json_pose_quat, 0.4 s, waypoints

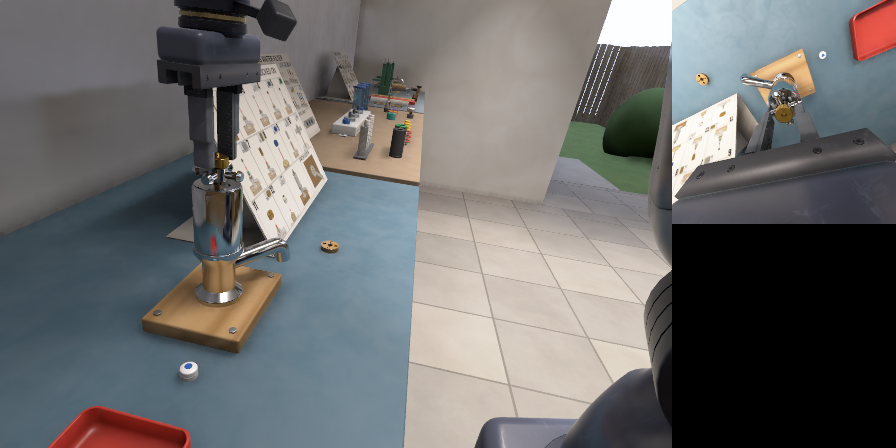R 446 -272 1066, 0 0 -100, 38 93 0, 33. Camera 353 172 1194, -10 -90 -42, -99 6 11
{"arm": {"position": [0.446, -0.272, 1.066], "rotation": [0.002, -0.192, -0.981, 0.000], "gripper": 0.033}}

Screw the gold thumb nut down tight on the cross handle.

{"arm": {"position": [0.444, -0.272, 1.066], "rotation": [0.002, 0.063, -0.998, 0.001]}}
